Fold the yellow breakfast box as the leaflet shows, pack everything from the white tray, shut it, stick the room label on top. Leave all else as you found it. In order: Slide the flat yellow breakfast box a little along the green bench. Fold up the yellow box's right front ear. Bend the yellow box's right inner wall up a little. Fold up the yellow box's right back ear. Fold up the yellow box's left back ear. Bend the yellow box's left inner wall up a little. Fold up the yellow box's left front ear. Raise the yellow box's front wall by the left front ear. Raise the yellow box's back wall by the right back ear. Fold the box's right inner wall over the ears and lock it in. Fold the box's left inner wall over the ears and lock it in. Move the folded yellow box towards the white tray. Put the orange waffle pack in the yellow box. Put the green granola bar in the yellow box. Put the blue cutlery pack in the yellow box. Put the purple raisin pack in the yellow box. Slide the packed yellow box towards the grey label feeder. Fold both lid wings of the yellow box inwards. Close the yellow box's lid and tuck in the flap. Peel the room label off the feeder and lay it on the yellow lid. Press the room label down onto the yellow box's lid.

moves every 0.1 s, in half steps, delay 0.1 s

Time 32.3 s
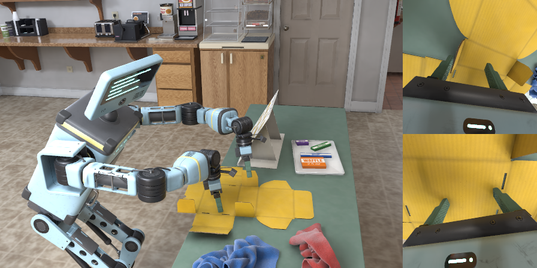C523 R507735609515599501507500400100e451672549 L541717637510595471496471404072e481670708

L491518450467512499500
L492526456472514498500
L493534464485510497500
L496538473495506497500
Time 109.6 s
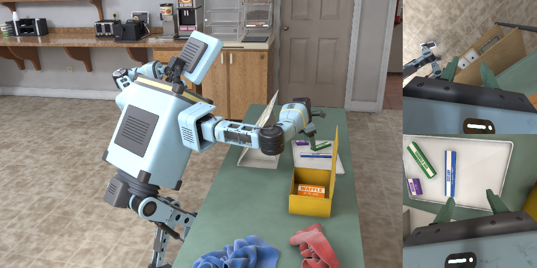C523 R620709690528595511521505402072e562667618 L462697826521598506590478537050e375658836

R557508594501480488500
R557510594501480488496
R558508595501478488500
R557510594501478488496
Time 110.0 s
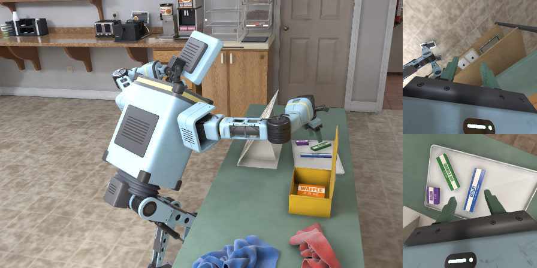C523 R633711711533593516536503407064e572664635 L462697826521598506590478537050e375658836

R557510594502480487500
R554508588501482488496e518496587
R533504554500488493500
R512500518501496496496
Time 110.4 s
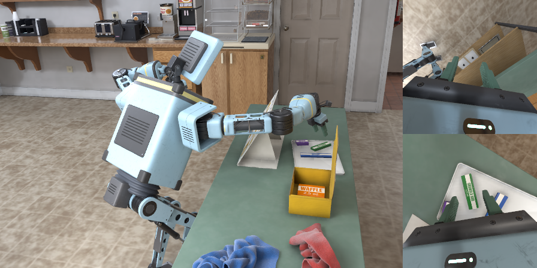C523 R644714730537591521549500413056e578663655 L462697826521598506590478537050e375657836

hold
hold
hold
hold
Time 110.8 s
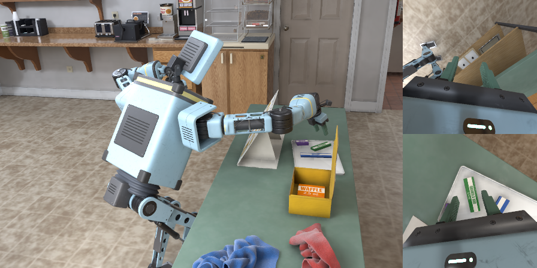C523 R644714731538590522550500413052e578663657 L462697826521598506590478537050e375657836

R501500498
hold
R501500498
hold
hold
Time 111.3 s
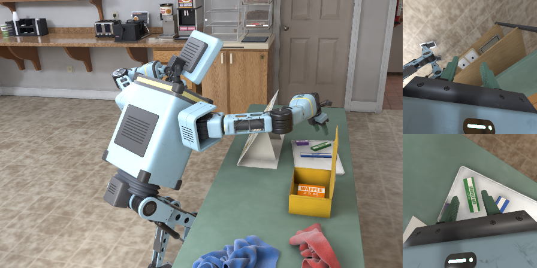C523 R645714730538590522550500413052e578663657 L462697826521597506590478537050e375657836

R500532500
R498562499
R497572498
R498562499500498500500
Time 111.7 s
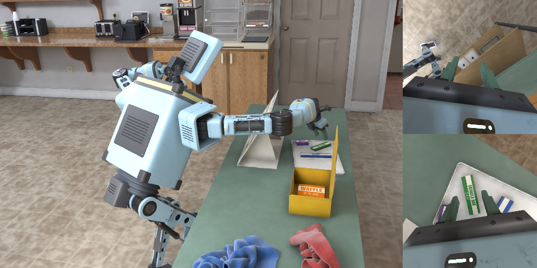C523 R644722730538590522550500413052e578666657 L462697826521597506590478537050e375657836

R498554499
R499546502
R499528502
hold
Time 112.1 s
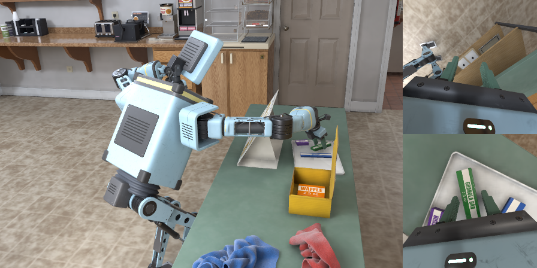C523 R644733730537590522551500414052e578670657 L462697826521597506590478537050e375657836

hold
R501500498500500500496
hold
R500500500
R500500500500500500496
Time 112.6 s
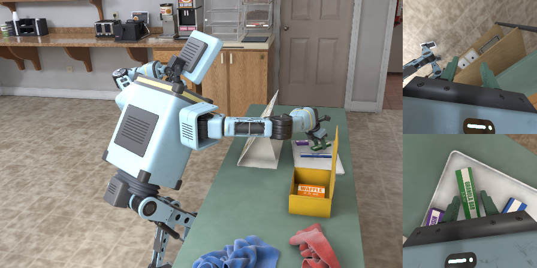C523 R644734730537590522551500414048e578671657 L462697826521597506590478537050e375657836

hold
R500500500500500500496
hold
R500500500500500500496
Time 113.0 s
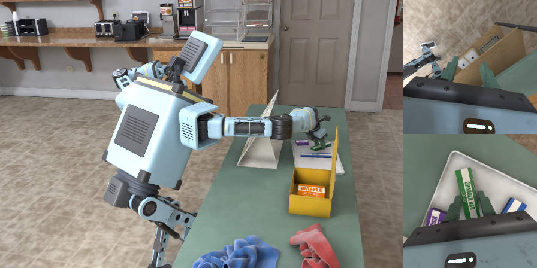C523 R644734730537590522551500414040e578671657 L462697826521597506590478537050e375657836

hold
R500500500500500500496
hold
R500500500500500500496
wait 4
R500464500
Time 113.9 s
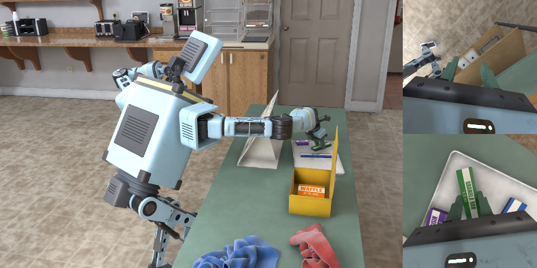C523 R644734730537590522551500414033e578671657 L462697826521597506590478537050e375657836

R498430499
R490418486500504500500
R481430470499508502500
R471450446499512502500
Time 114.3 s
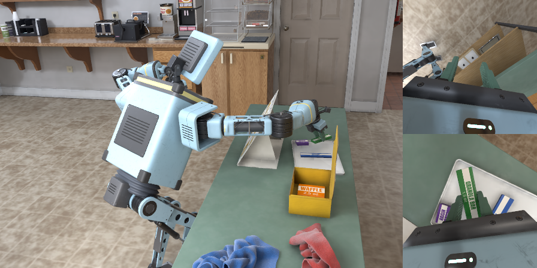C523 R643720728538590521549500413033e578667655 L462697826521597506590478537050e375657836

R460468424499516502500
R453478410501520503500e475492413
R449484407501522503500
R448486406498522503500
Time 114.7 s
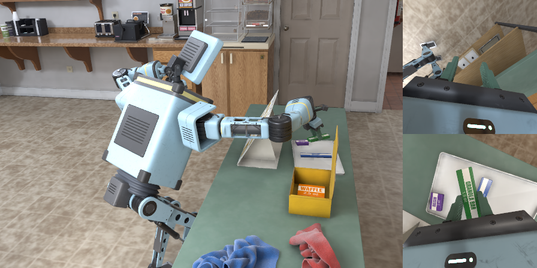C523 R634712712540590516537500407033e573664639 L462697826521597506590478537050e375657836

R448488406498522503500
R449486405499522504500
R447486403499524504500
R449488405499522502500
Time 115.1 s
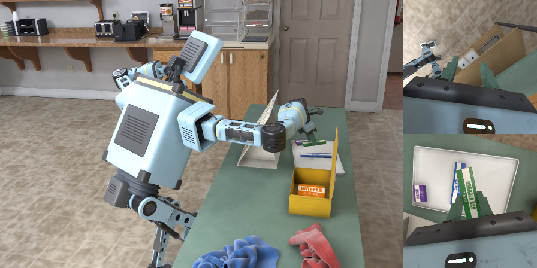C523 R622709691540591509521500402033e564666621 L462697826521597506590478537050e375657836

R452490404499522502500
R458494401499520502500e437524436
R463498398499520502500e431530441
R467502395500520500500e429532444 Le502502501
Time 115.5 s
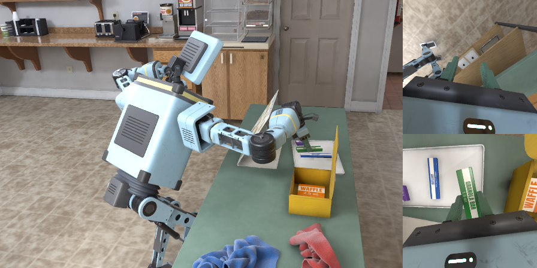C523 R612707670541591502505500400033e551670606 L462698826521597506590478537050e375658836

R472502396500518500500e427530450
R474504395500516500500e427526458
R479506396500516500500e427524462
R484504395500516500500e429524469
